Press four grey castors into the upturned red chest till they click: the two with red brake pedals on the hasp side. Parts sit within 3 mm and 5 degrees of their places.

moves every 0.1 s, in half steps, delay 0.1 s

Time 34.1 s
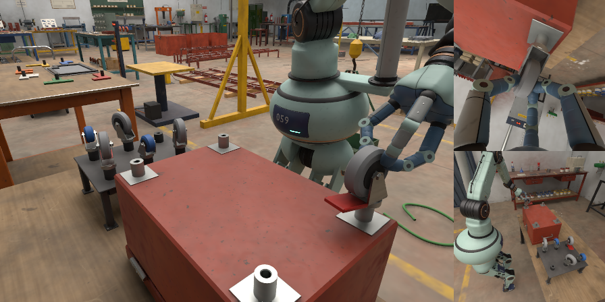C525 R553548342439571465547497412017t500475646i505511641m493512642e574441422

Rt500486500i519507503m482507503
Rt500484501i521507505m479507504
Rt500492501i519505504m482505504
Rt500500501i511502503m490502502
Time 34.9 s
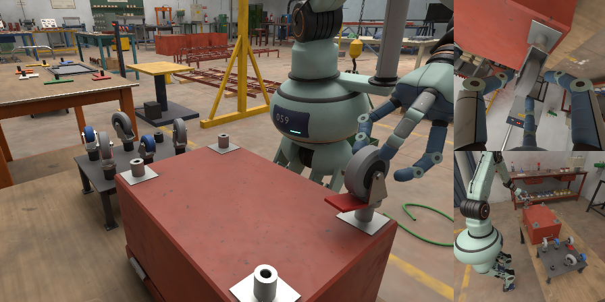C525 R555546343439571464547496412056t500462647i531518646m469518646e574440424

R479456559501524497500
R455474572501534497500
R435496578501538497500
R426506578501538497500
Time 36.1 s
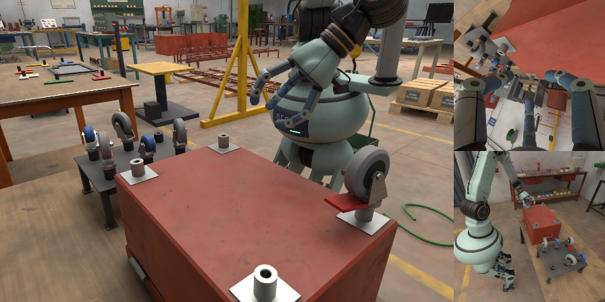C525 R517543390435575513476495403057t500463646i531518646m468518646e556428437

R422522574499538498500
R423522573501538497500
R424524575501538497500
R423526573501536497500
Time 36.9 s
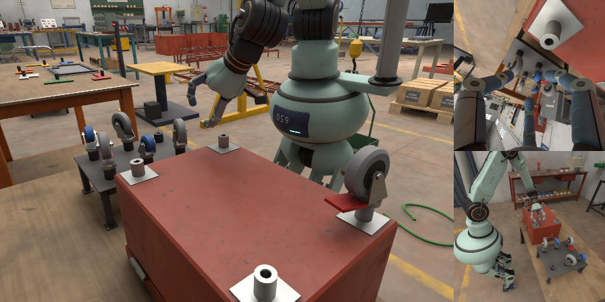C525 R484554423457578545426498432057t500463646i531518646m468518646e534433440

R429532570499536498500
R438530563501532497500
R451526552502524499500
R475514529500512500500
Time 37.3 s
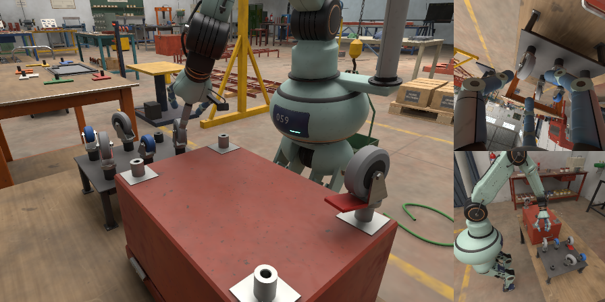C525 R469560439472579555411500455057t500463646i531518646m468518646e520440442

R492504511
hold
R501500497501500502500
hold
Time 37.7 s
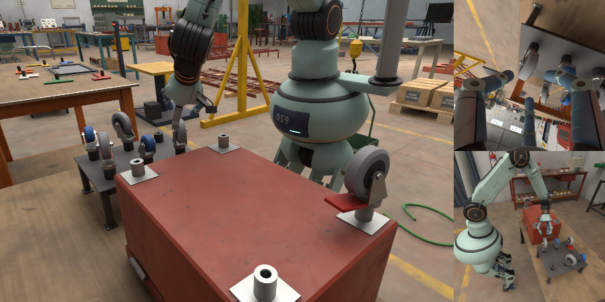C525 R466562443475579556409500460057t500463646i531518646m468518646e517441443

R500500500
R499502503
R494518510
R487536518
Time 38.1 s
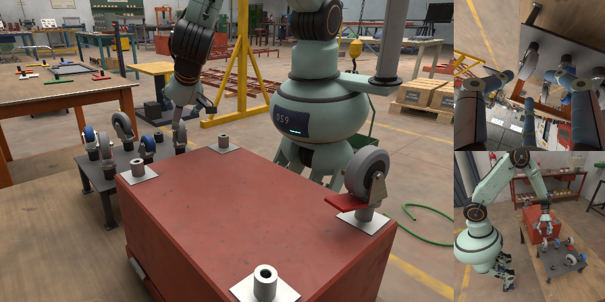C525 R466562443475579556408500460057t500463646i531518646m468518646e517442443

R485542524
R487538527t500506500i495497500m505497500
R490532524t500512500i490494500m510494500
R493524517t500512500i490494500m510494500
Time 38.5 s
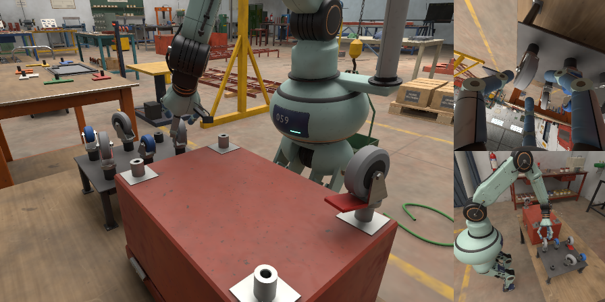C525 R463571448475579557408500460055t500464646i531518646m469518646e512446442

R496512509t500512500i490494500m510494500
Rt500501500i493496500m507496500
Rt500507496i490494495m510494495
Rt500520489i477486485m523486485
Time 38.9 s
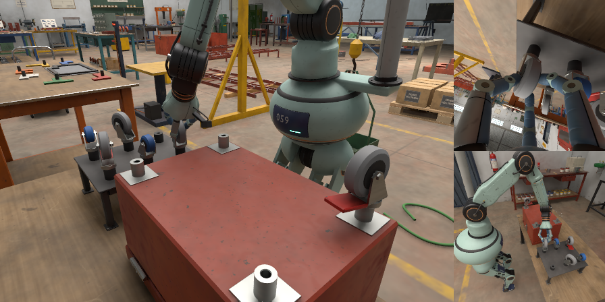C525 R463574450475579557408500460032t500475647i520512647m479513647e510448442

Rt500532481i468481474m532481474
R500500500t500532481i474481478m526480478
R500496500t500535479i482480483m517480484
R499486498i484479484m514479486
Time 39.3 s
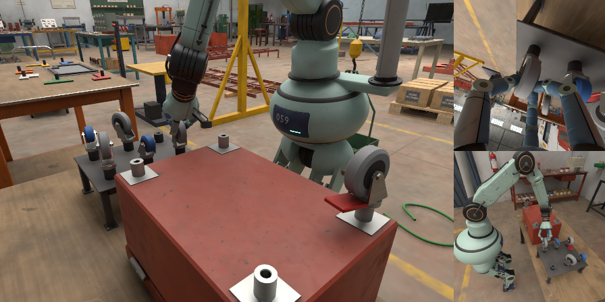C525 R463574450475579557408500460015t500476645i506510640m494510640e510449442

R499472498t500533481m514478486
R500456500
R503440496500498500500i485478484m513477486
R512432475500490500500
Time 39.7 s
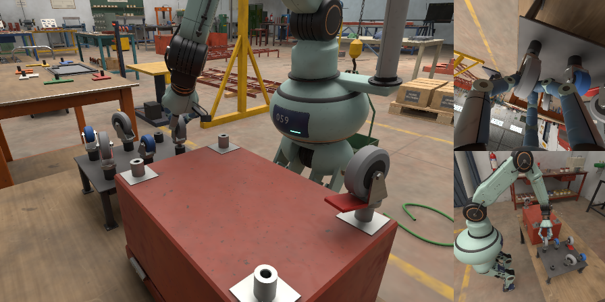C525 R462568450475579556408500460015t500476645i506509641m495510640e512445444

R524432451500480500500t500534480i486477484m511477486
R532440433500474500500
R537448421500472500500i487477485m510476486
R539456416503472501500t500535479i488477485m509476487
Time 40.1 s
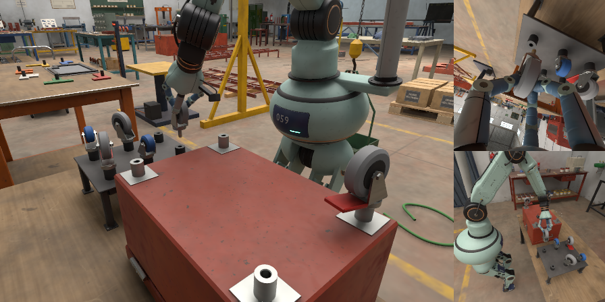C525 R466554440467579552415499448014t500476646i506509641m495509641e522435446

R538462414503472501500
R539464411500472500500i490476486m508475488
R540466410500470500500
R541470412500470500500t500535478i491476487m506475488
